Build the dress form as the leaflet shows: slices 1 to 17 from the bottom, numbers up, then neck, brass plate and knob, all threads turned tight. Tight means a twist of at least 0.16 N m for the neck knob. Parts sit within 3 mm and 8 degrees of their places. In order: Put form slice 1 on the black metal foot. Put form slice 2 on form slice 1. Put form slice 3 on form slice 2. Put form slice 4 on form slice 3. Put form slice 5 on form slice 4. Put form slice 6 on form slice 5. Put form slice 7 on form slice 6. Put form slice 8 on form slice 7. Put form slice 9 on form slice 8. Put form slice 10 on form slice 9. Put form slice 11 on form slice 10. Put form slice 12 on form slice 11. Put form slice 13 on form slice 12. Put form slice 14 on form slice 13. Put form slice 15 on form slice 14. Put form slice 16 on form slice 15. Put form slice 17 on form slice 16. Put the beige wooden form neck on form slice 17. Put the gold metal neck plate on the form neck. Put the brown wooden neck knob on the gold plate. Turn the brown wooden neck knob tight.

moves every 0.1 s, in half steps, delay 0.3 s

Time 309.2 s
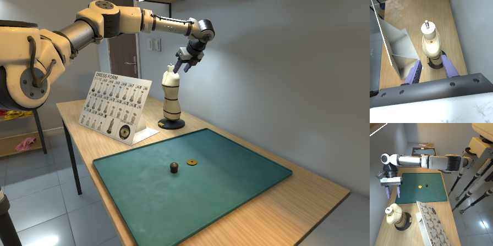C522 R496541499459575552577498563051e437492433

R527582388479492481500e485530513
R525584388477492481500e485538515
R525584388477490481500e487544515
R525582390479490479500e487548515
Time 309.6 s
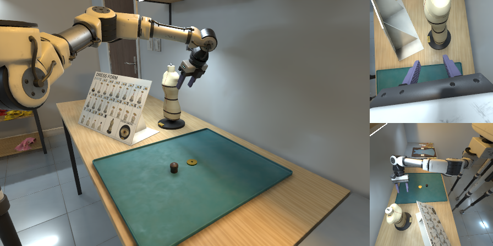C522 R501557477466586539574498567057e433496436

R525584390479492479500e487554515
R525584390479492479500e487556513
R525582392479492479500e491558511
R523580394481492479500e491560509
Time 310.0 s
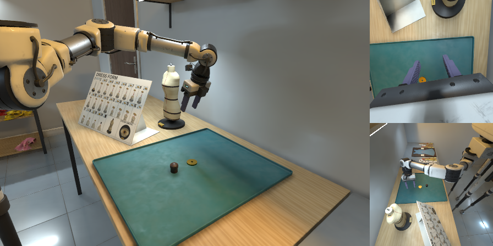C522 R507575453478595523569499572057e430506439

R520570406483492481500e496554504
R517558423485492483500e494548504
R512542443489494487500
R508528463493498490500
